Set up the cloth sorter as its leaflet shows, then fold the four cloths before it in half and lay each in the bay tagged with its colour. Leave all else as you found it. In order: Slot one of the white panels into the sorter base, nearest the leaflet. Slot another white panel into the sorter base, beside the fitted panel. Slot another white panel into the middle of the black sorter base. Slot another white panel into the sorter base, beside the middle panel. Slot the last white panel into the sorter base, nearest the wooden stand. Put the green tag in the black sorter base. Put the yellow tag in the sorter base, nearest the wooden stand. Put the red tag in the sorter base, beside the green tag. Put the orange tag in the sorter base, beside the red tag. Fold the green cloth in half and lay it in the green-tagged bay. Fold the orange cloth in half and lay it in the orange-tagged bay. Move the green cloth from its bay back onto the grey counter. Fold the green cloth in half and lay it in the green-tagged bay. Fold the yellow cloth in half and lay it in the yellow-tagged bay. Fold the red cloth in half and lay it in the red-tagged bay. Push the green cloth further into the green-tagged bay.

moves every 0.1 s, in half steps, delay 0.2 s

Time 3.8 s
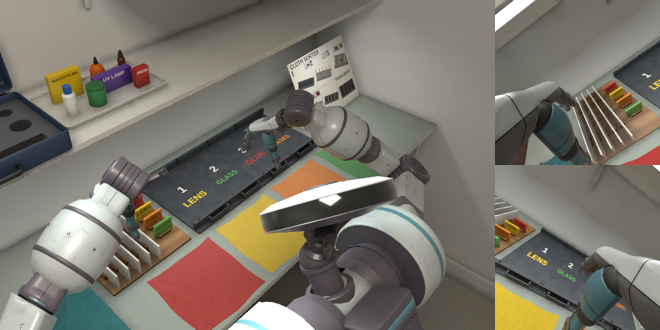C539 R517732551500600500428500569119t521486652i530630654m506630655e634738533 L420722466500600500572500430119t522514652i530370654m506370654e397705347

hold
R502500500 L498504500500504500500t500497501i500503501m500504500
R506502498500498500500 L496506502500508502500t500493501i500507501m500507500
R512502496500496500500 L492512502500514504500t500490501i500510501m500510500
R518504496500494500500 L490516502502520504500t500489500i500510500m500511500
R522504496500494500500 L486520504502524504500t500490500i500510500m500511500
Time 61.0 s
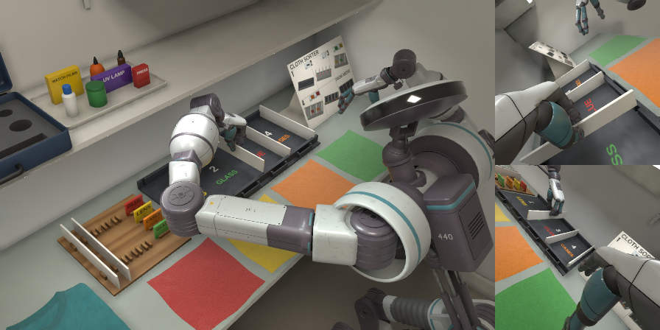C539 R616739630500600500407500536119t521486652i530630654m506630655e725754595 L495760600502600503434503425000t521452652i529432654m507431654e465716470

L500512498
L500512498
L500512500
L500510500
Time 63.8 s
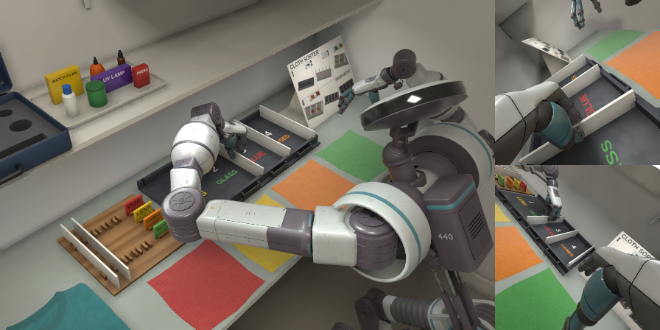C539 R616739630500600500407500536119t521486652i530630654m506630655e725754595 L495769600502600503433503426004t521454653i529431654m506430654e465721470

Lt500503500i500496500m500496500
Lt500503500
hold
Lt500502500
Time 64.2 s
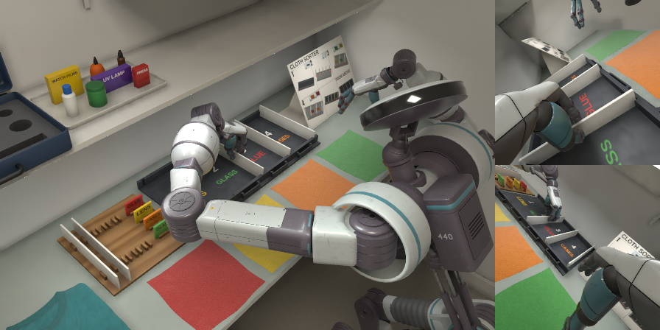C539 R616739630500600500407500536119t521486652i530630654m506630655e725754595 L495769600502600503433503426008t521456653i529428654m506428654e465721470

L500494500i501499500m500499500
L500486500
L500480500e498484500
L498478498i500499500m499499500
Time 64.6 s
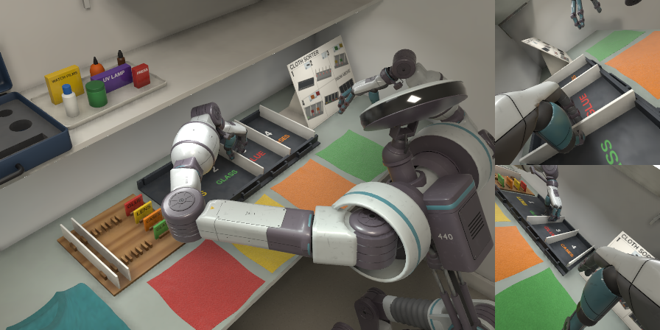C539 R616739630500600500407500536119t521486652i530630654m506630655e725754595 L495768600502600503433503426012t521458653i529426654m506426654e465721470

L494464492
L484454482
L462464458e486482460
L442486436e482490436
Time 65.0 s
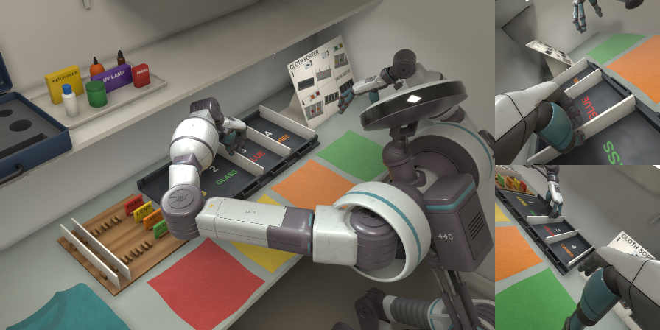C539 R616739630500600500407500536119t521486652i530630654m506630655e725754595 L494762599502600503433503426013t521458653i530425654m506425654e465718470

L429498422e482498424
L429500420498500500500e486504424
L431500422e488502426
L430498426e490496430
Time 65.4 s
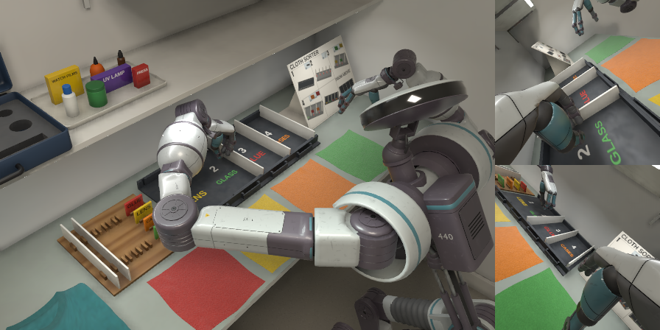C539 R616739630500600500407500536119t521486652i530630654m506630655e725754595 L482758585501600503433503426013t521458653i530425654m505425654e462715458

L428500424e494500430
L428498424e496498432
L431500422e498498436
L431502422e500500436
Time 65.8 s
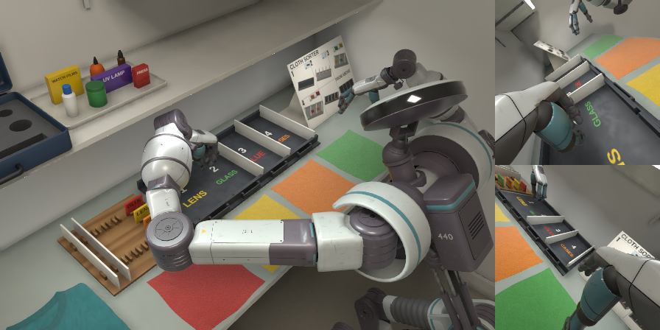C539 R616739630500600500407500536119t521486652i530630654m506630655e725754595 L467758568501600503433503426013t521458653i530425654m505425654e460716442

L430500424498500502500e502498438
L428500424e502494444
L428498424e504492446
L431500422498500500500e504494452
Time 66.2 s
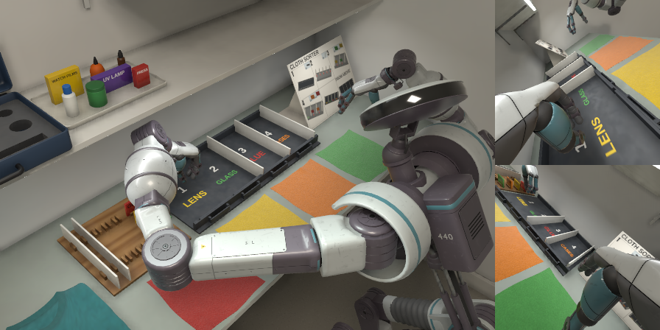C539 R616739630500600500407500536119t521486652i530630654m506630655e725754595 L453758551501600503433502426013t521458653i530425654m505425654e460716428

L431500422e506494452
L430500424
L430500424
L430502424496500500500
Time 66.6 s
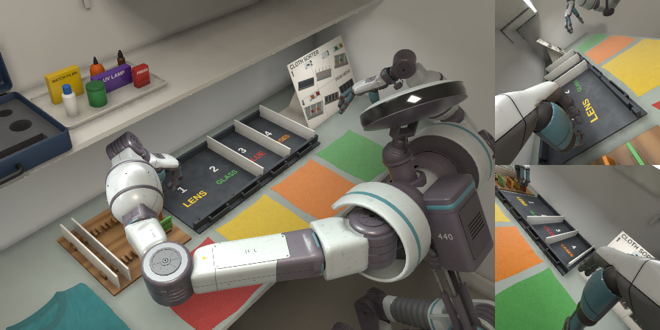C539 R616739630500600500407500536119t521486652i530630654m506630655e725754595 L438758534501600502433502425013t521458653i530425654m505425654e462714417

L431500422e506494470
L430500424e506490472
L431500422498498502500e504488474
L430500424e504494480
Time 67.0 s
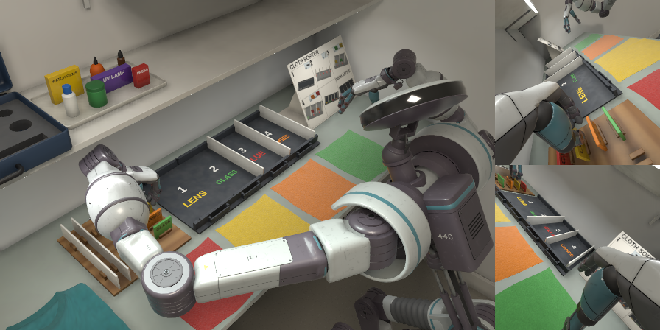C539 R616739630500600500407500536119t521486652i530630654m506630655e725754595 L424758517501600501433502425013t521458653i530425654m505425654e463714409

L429500422e502494486
L428500424e500494494
L430500424e500494496
L432502428e500492500
